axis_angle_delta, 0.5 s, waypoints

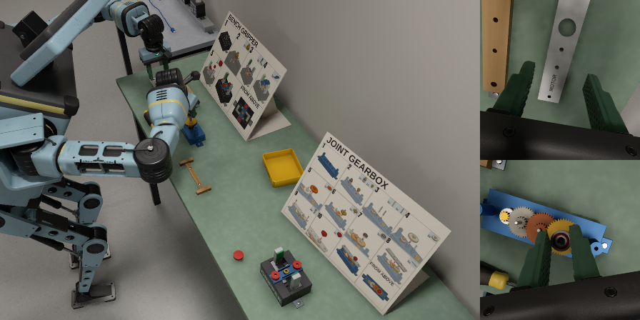R 548 -36 103, 29 26 -92, 65 -76 -1, 21. L 485 237 85, 0 0 -100, -98 -20 0, 52. Base. Camera 358 -1254 1184, 20 65 -74, 96 -29 0

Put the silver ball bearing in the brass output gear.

right position: 0.0 0.0 -0.5; gripper: 0.0
left position: 0.0 0.0 0.0
base: 0.0 0.0 0.0
